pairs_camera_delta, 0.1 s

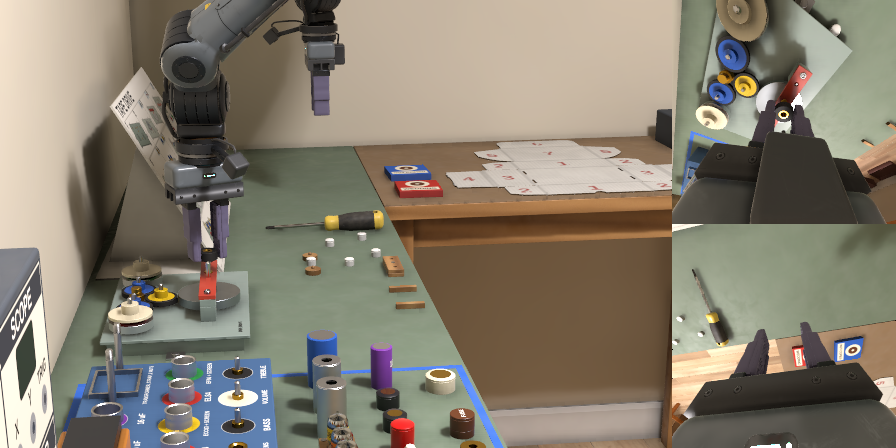R -29 -219 2043, 2 96 27, -9 -27 96, 46. L -175 34 1489, 2 96 27, 91 -13 40, 26. Base. Camera 526, -2 -96 -27

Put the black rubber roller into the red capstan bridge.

R: position x=+0 y=+0 z=+0 | L: position x=+1 y=+4 z=+0 grip=-25
